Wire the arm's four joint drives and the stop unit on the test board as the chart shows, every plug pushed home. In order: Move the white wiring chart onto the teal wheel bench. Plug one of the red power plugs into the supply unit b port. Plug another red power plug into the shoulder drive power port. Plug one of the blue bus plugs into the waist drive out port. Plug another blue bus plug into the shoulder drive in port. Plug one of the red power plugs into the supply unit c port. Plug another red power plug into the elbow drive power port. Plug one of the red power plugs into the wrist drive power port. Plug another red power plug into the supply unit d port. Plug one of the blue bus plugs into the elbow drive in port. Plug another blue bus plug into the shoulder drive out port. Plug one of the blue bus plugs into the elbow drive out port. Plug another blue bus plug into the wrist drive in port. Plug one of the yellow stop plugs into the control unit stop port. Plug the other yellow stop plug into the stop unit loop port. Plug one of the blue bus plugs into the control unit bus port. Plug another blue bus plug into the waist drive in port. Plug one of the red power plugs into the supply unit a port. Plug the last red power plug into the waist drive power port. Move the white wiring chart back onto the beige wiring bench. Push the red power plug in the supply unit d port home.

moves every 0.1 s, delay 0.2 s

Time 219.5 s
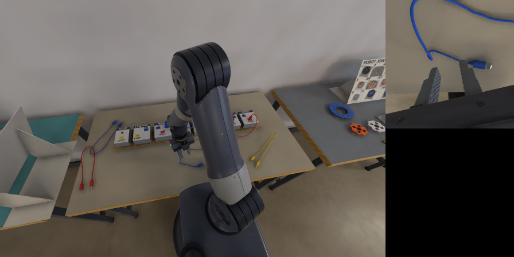C554 R493679330514596477586500552032e505547310 E490554

R510498508492485493500
R510499509492485492500
R510499509492485492500
R510499508493485491500
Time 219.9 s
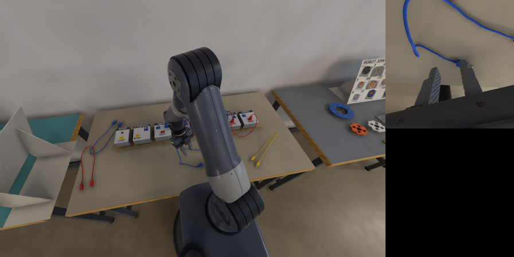C555 R497678334529591470572500569032e503551314 E490554

R511499508494485491500
R511500508494486491500
R511500509494486491500
R510500509495485490500
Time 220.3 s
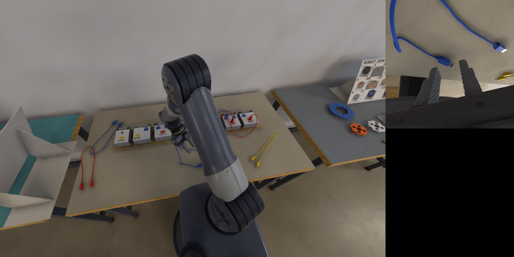C555 R502678337548582469555500584032e498557318 E490554

R510500509496485490500
R510501508496485490500
R511501508497485489500
R510501508498485489500
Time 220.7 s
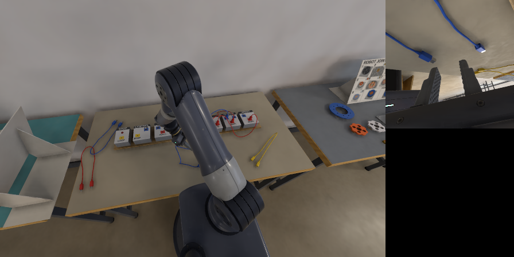C555 R506678341565572475535500594032e493562321 E490554

R510502508498485489500
R511504507499485489500
R512505505499485489500
R512505504500486490500
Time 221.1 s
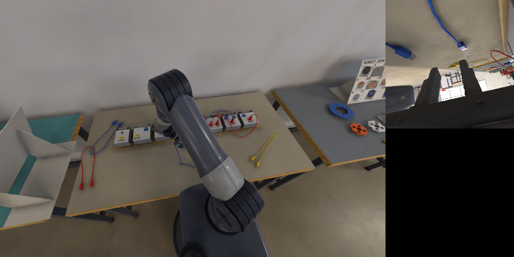C555 R510679345580559489513500599032e487568322 E490554

R512505503500489492500
R513506503500492494500
R514506502
R512505501
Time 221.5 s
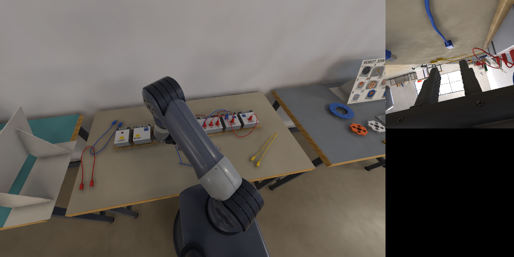C555 R515682347588547505495500600032e482574323 E490554

R508503499
R504501499500499500500
hold
hold
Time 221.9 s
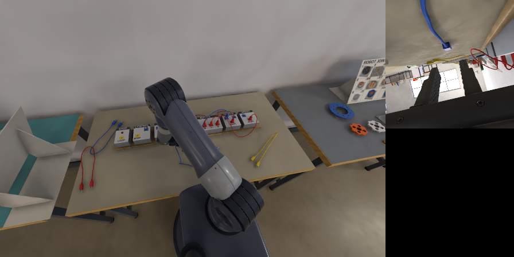C555 R519684347589546507492500600032e482576324 E490554

R511503500
R523508500
R531514500
R533516501501501500500
